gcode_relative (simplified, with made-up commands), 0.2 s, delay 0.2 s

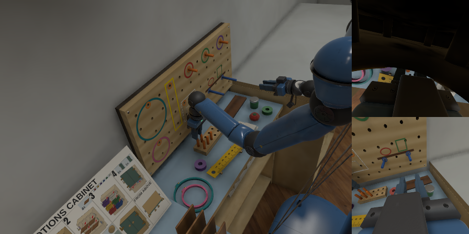R 429 -255 232, 96 -13 -23, -14 -99 -1, 25. L 623 85 111, 14 0 -99, 1 -100 0, 25. Base. Camera 37 819 1016, 53 -56 -64, -80 -57 -17

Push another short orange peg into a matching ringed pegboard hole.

T2 G91 G1 X0.1 Y0.0 Z-2.7
